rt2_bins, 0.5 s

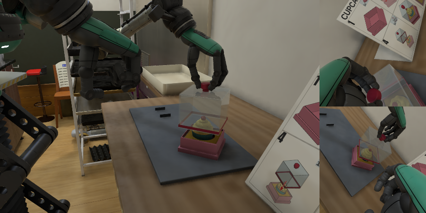R 388 -235 217, 2 2 -100, 80 59 3, 20, tips 17 22 107, 17 72 107, 7 43 74, -10 40 66, -21 39 59. L 592 -59 190, 3 -1 -100, -87 50 -4, 17, tips 15 -32 124, 21 -63 126, 4 -64 126, -12 -58 122, -27 -60 109. Base. Camera 444 -629 341, 6 94 -34, 100 -6 -1

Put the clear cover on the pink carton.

0 128 128 128 128 128 128 201 128 128 128 128 128 128 128 128 128 128 128 128 128 128 128 129 128 103 127 127 127 249 128 128 128 128 128 128 128 128 128 128 128 128 128 128 128 128 128 128
